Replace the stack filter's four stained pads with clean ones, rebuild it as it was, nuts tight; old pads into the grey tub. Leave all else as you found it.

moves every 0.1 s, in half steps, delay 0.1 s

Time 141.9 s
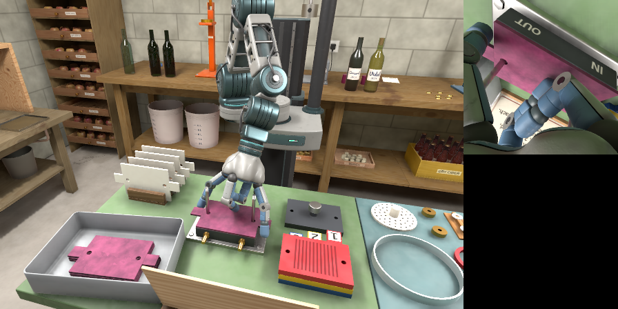C529 R499619383472587458584500445160t500414657i477500597m500594656r514500630e512507454

Rm500494501
Rt500502500m500494501
Rt500502500m500493501
Rt500503501m500493501
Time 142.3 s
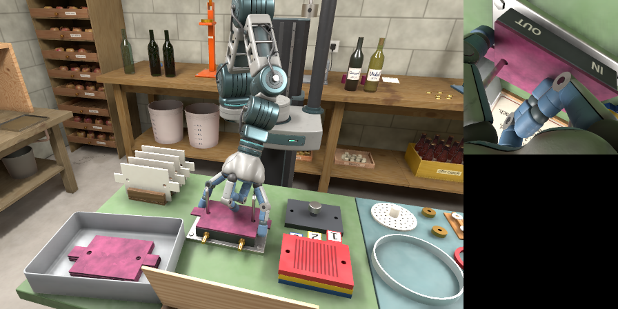C529 R499619383472587458584500445152t500417657i477500597m500588657r514500630e512507454

Rt500503501m500493501
Rm500493500
Rt500504501m500492501
Rm500490501
R500498500m500487502
R500486500t500505502m500485503
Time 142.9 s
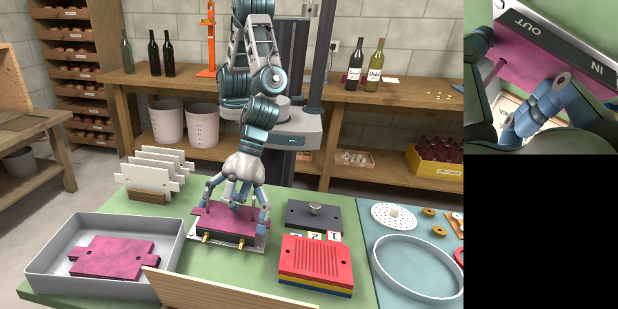C529 R499619383472587458584500445148t500416657i477500597m500583656r514500630e512507454

R500470500500498500500m500483503
R499448502
R499430502
R499422502
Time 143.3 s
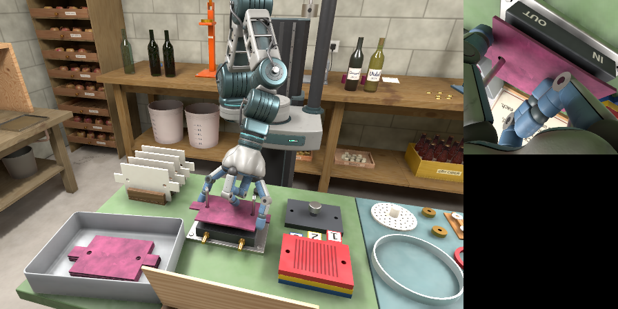C529 R499613383473587458584500446147t500415657i477500597m500581657r514500630e511505458

R497420500
R491422498
R478428492500500500500
R447456477501498498500
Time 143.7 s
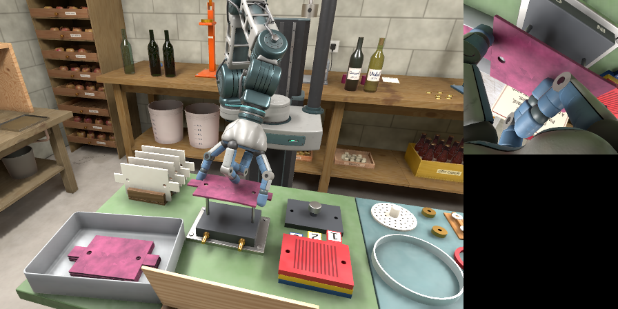C529 R498594383473586458584500446147t500415658i477500597m500580657r514500630e507499470

R414486462501494498500
R396506456501492498500
R394510459501494498500
R395510457501494498500
